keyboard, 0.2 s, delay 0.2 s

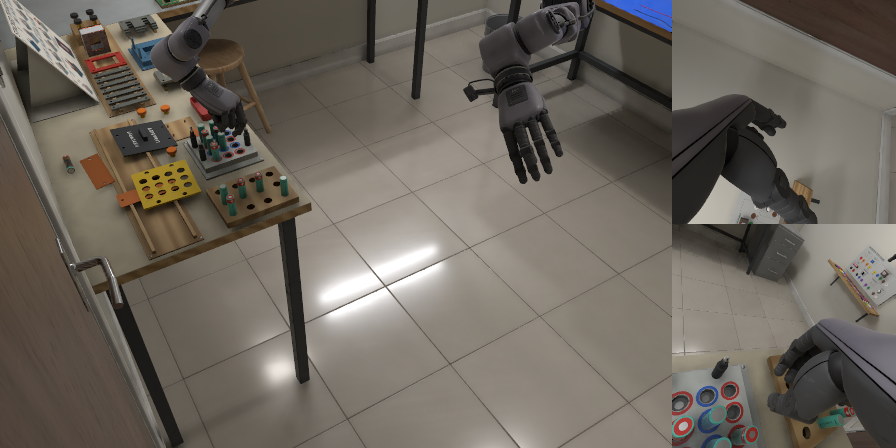R -282 858 1258, 0 100 0, 97 0 -25, 21, tips 15 29 124, 22 65 126, 5 65 125, -11 40 66, -27 38 60. L 318 652 827, 39 78 -49, 33 39 86, 96, tips 15 12 123, 26 -105 124, 5 -106 125, -16 -106 122, -40 -102 103. Base. Camera 1778, -1 69 73, 100 2 0

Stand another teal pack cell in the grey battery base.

R> d25 f1 s39 x1
